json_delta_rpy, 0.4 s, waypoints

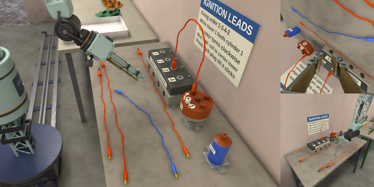R 731 -364 156, 73 -21 -65, -17 86 -47, 34. Camera 539 -1132 712, 20 74 -64, 97 -26 0

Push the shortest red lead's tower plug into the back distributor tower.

{"arm": {"position": {"x": -62.2, "y": -82.4, "z": -7.3}, "rotation": {"roll": -12.2, "pitch": 19.3, "yaw": 10.4}}}
